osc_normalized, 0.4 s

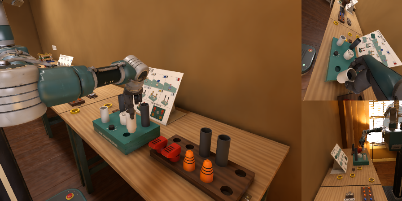R 359 -344 187, 0 0 -100, 47 88 0, 34, tips 15 19 124, 24 69 125, 6 68 125, -10 43 55, -22 42 50. Base. Camera 0 -892 498, 60 71 -37, 75 -66 -5

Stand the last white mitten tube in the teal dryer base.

[-0.010, 0.276, -0.114, -0.006, 0.000, 0.293, 0.59, 0.000, 0.000, 0.000, 0.000, 0.000, 0.000, 0.000, 0.000, 0.000, 0.000, 0.000, 0.000, 0.000, 0.000, 0.000, 0.000, 0.000, 0.000]
